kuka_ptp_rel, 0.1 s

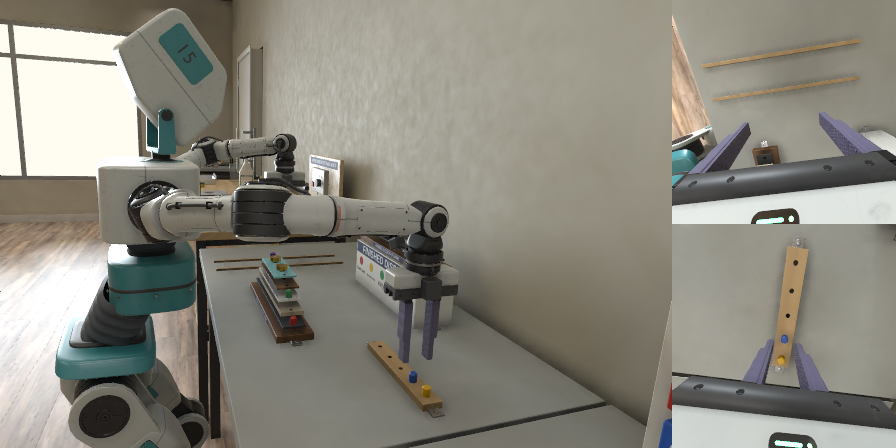R joints 115 67 -121 74 -79 85 -80, 477 -519 75, 0 0 -100, 100 -9 0, 39. L joints 114 50 -99 96 -74 98 -50, 469 269 179, 0 0 -100, 100 -9 0, 128. Torso joints 303. Base. Camera -3 -1174 477, 41 89 -20, 91 -41 4

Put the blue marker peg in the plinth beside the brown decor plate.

R: PTP_REL {A1 -1.35, A2 0.06, A3 -0.09, A4 0.14, A5 -0.12, A6 -1.47, A7 0.09}
L: PTP_REL {A1 0.01, A2 0.05, A3 0.00, A4 0.06, A5 0.00, A6 -0.01, A7 0.00}
